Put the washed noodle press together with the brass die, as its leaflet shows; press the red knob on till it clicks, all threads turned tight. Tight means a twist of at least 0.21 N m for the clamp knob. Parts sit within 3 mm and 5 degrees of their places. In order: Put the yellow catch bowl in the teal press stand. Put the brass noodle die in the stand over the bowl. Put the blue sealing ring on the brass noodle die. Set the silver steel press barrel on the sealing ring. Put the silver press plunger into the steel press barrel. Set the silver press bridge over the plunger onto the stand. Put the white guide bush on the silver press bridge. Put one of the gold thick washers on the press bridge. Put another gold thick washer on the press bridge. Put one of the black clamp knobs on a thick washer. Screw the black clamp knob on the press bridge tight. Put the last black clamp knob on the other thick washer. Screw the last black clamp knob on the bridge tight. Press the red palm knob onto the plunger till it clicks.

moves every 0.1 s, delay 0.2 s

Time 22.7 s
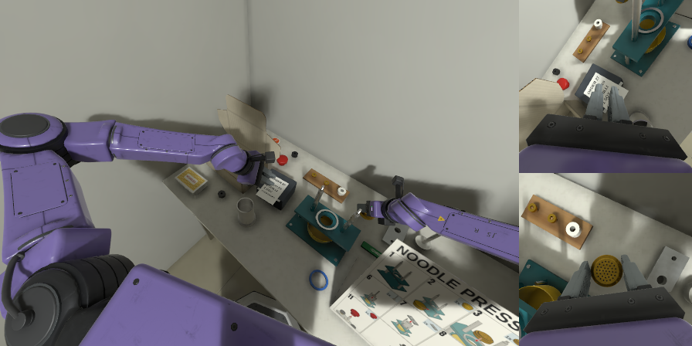C553 R599658329504587550600500493056e627562239 L511631340559579518479537410015e402562309

R466441497500511500500
R465441496500510500500
R463443494500510500500
R461445491500510499500
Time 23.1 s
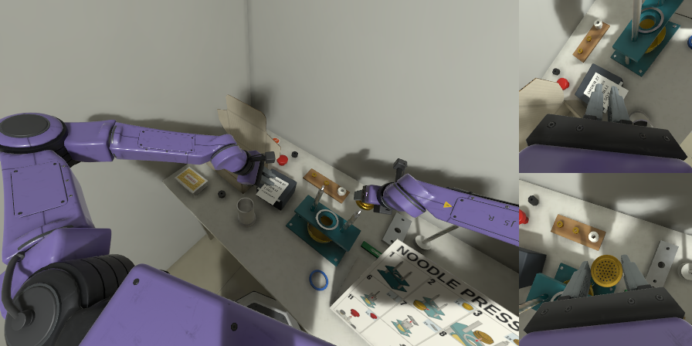C553 R587636328510587549598500479056e625552239 L511631340559579518479537409015e402562309

R457451486500512499500
R454457481500513500500
R450470474500514500500
R449484467500515500500
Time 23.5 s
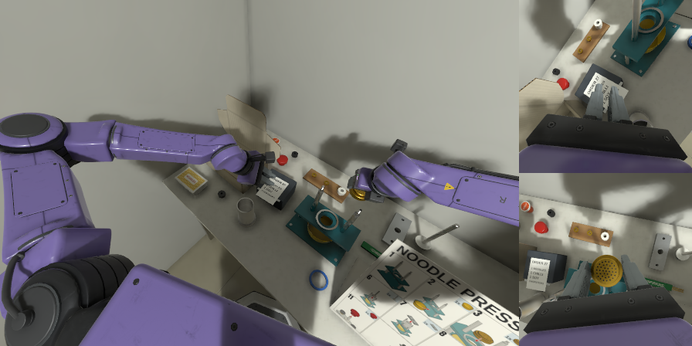C553 R576619325516587547595500469056e618541241 L511631340559579518479537410015e402562309

R451504463500515500500
R456522464500514500500
R469541472500514500500
R483554482500513500500
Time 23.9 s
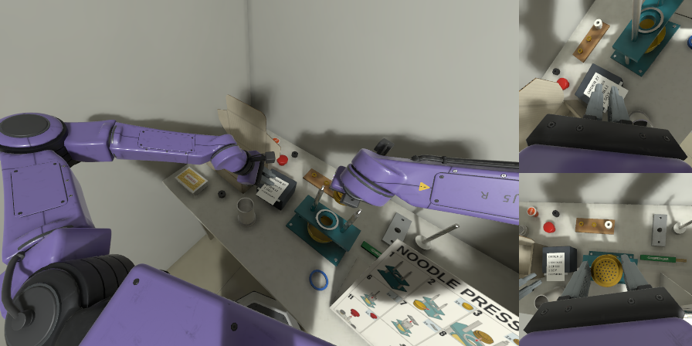C553 R559610316524587544588499453056e609533247 L511631340559579518479537410015e402562310

R496558491500512501500
R504555497500510501500
R509542503
R512529508500503500500
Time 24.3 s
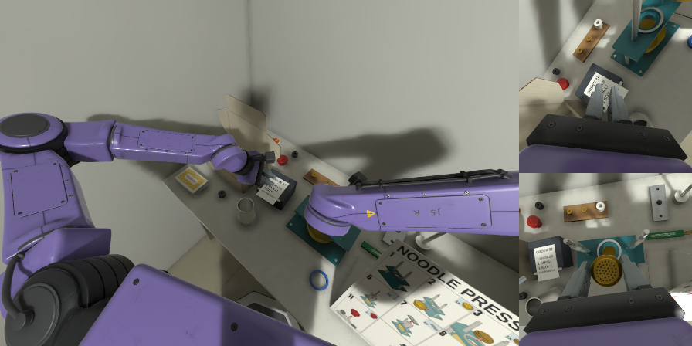C553 R549627307532587539578499438056e600537260 L511631340559579518479537410015e402562309

R514518514
R516513516
R516510517
R514507515
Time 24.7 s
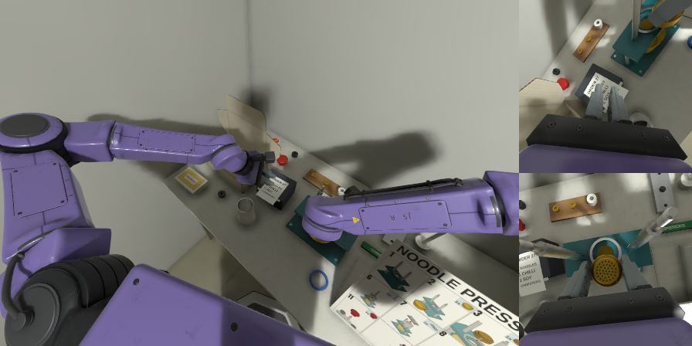C553 R553640310534587537574500433056e599544266 L511631340559579518479537410015e402562309

R509504510
R505502505
hold
hold
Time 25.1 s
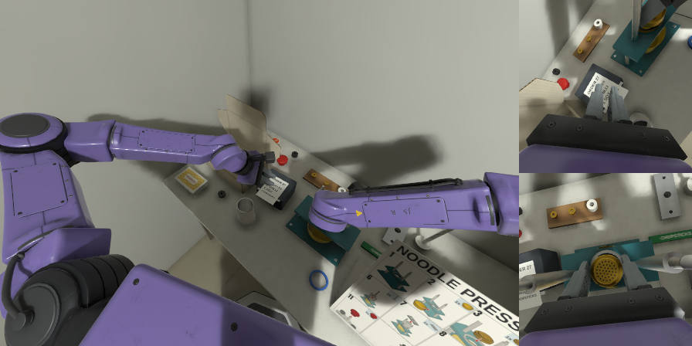C553 R557643315534587537574500433056e601546265 L511631340559579518479537410015e402562309

R500499500
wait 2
R499500500
R499502500
R499504499
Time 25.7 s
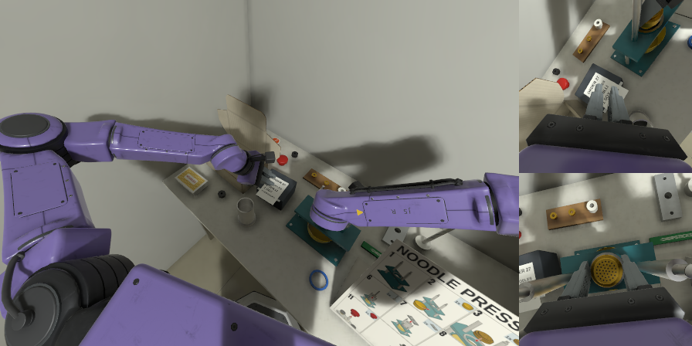C553 R558643316534587537574500433056e601547265 L511631340559579518479537410015e402562309

R500506499
R500506499
R500506500
hold
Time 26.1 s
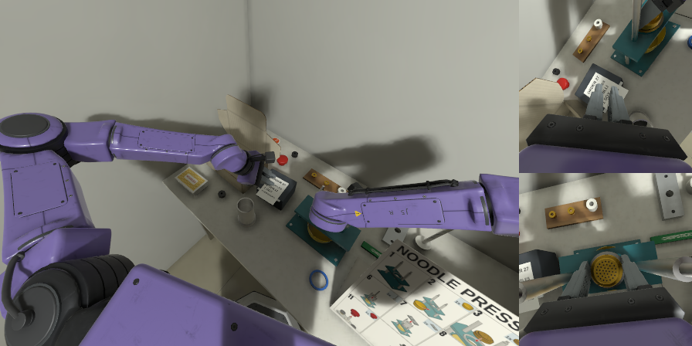C553 R558645315534587537574500433056e601548266 L511631340559579518479537410015e402562309

R500502499
hold
hold
hold
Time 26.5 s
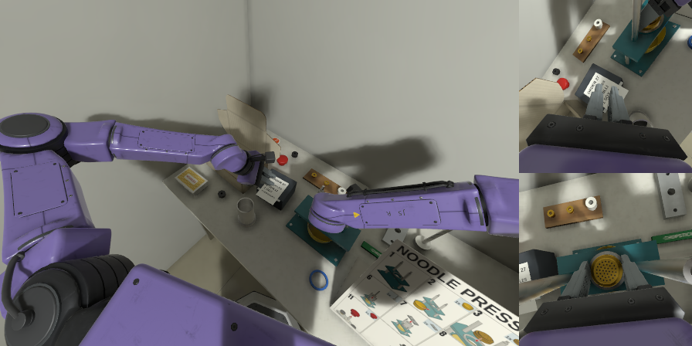C553 R558647316534587537574500433056e601549267 L511631340559579518479537410015e402562309

hold
R500500500500500500510
R500500500500500500508
hold
hold
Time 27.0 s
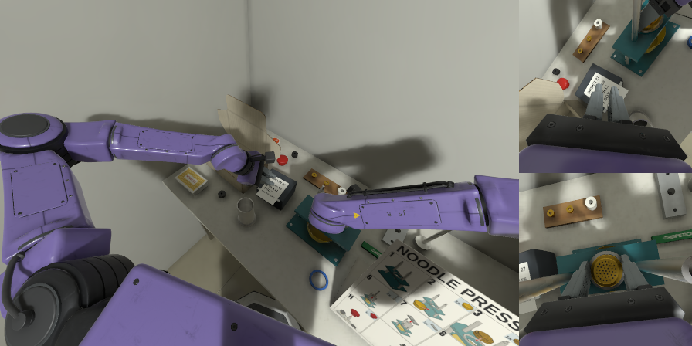C553 R558647315533587537574500433065e601549267 L511631340559579518479537410015e402562309

R498496498
R495488495
R491478491
R488469487
R486461485500499500500
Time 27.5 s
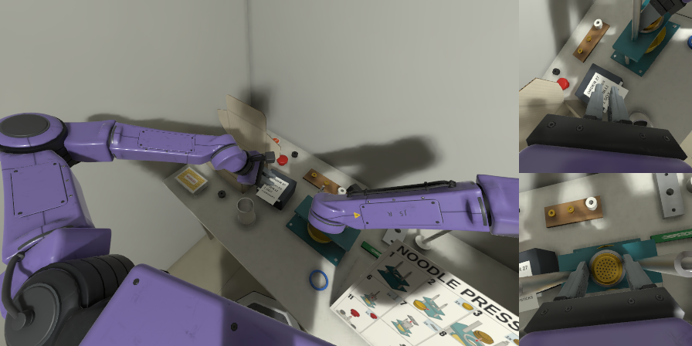C553 R557645314533587537574500433064e600548266 L511631340559579518479537409015e402562309

R486455485500496500500
R486449489500493500500e501470478
R485444494500489499500
R483440501500488499500
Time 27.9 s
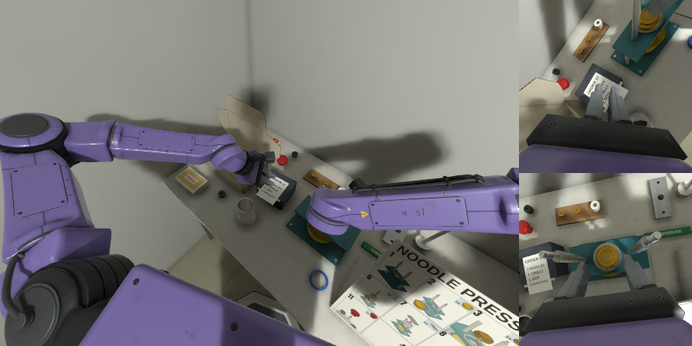C553 R553633310533587538575500434064e601541262 L511631340559579518479537410015e402562309

R482440509500488500500
R482441517500488500500
R483443524501487500500
R484445528501487500500
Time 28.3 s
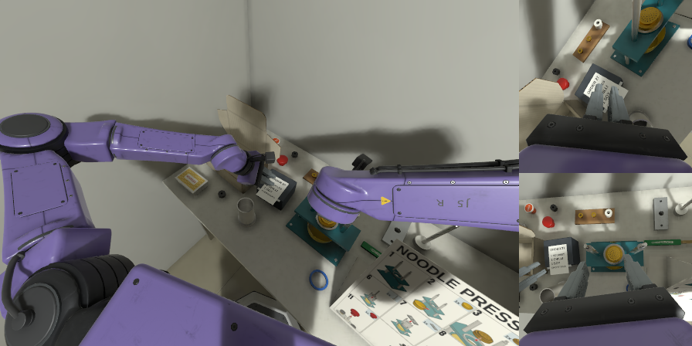C553 R547611310527586543584500446064e601531254 L511632340559579518479537410015e402562310

R485446531501488500500
R486448533501489500500 L502501495499499500500
R487450534501490500500 L506504487498498500500
R488456531501492500500 L513508474496497501500
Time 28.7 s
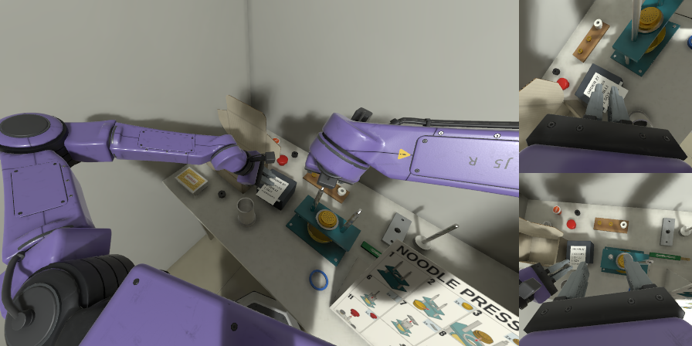C553 R541592320520586547592500460064e599527251 L511632340559579518479537410015e402562310

R491466525500494500500 L519511461495495501500
R494477516500496500500 L524514452493493501500
R498487509 L527516447493492501500
R499494504501499500500 L528517445492492501500
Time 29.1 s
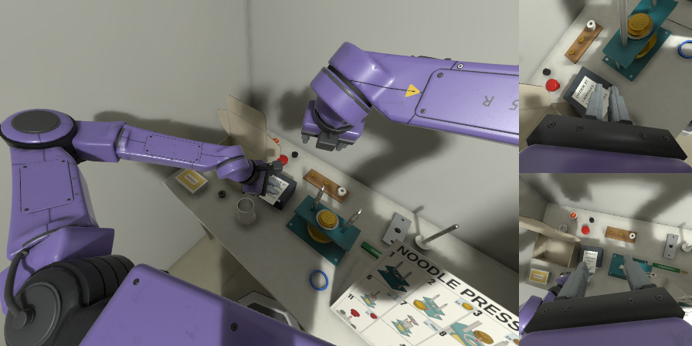C553 R537578329516586549595500468064e595524252 L515634333558580517481533407015e405561312

L528517445492492501500
L528518445491491501500
L528518445491491501500
L528519445491491501500e551525515
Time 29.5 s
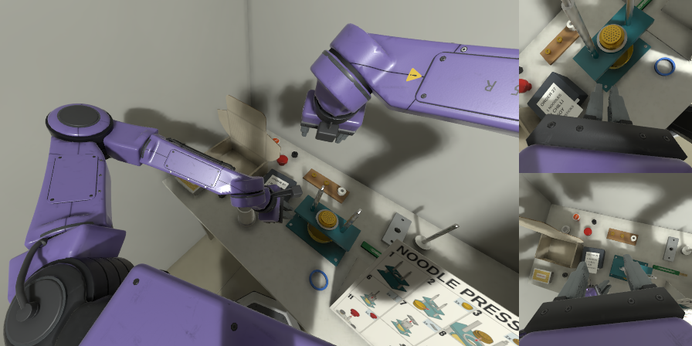C553 R536575332515586549595500470064e593524252 L525640312554583515491523403015e417563318

L528520446492492501500e555526511
L529521447492493500500e556528507
L529522448492493500500e558529501
L528526452491492501540e553534497
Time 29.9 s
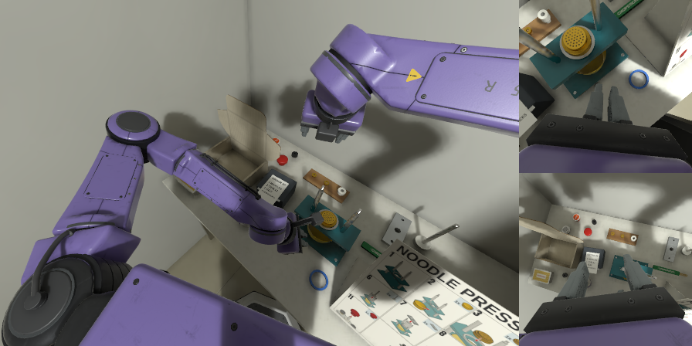C553 R536575332516586549595500470064e593524252 L535647293552585512501513401015e435571324

L526531459491491501540
L521533470492492501540
R500500500 L515530483495495500519
L508522493
